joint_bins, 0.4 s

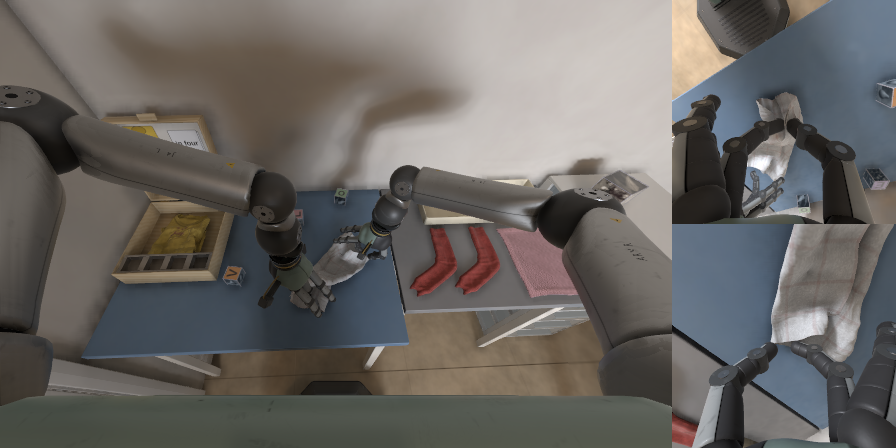R joints 72 29 -93 89 -67 -15 85, 541 -95 868, 9 15 -98, 49 85 17, 14, tips 0 -17 145, 23 99 132, 0 15 146, -23 100 131. L joints 98 26 -113 125 -70 -5 68, 380 97 966, 0 0 -100, 49 87 0, 0, tips 0 12 144, 23 -78 145, 0 -6 145, -23 -89 140. Torso joints 826. Base. Head 0 52. Camera 131 0 1546, 61 0 -79, 0 -100 0

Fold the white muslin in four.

136 123 131 127 114 132 135 45 128 125 128 128 128 128 128 131 128 128 128 128 128 128 128 128 128 128 128 0 128 128 128 128 128 128 128 128 128 128 128 128 128 128 128 128 128 128
